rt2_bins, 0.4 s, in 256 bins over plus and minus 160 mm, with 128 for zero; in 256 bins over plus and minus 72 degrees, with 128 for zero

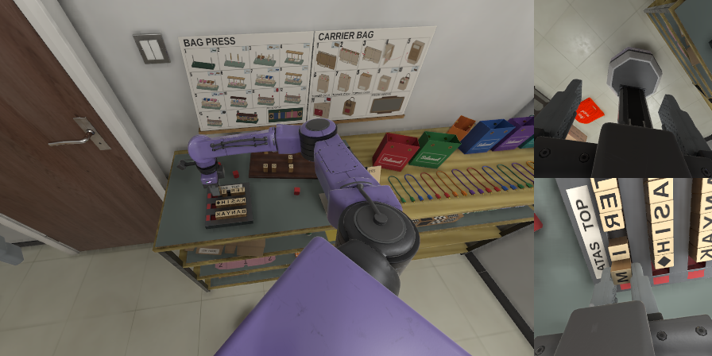R 551 -245 70, -1 0 -100, -78 63 1, 21. L 427 176 406, 0 0 -100, 0 -100 0, 94. Head -46 51. Camera 103 -55 692, 44 -45 -78, -72 -69 0

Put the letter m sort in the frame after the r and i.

0 127 127 119 128 128 128 255 128 128 128 128 128 128 0 128 128
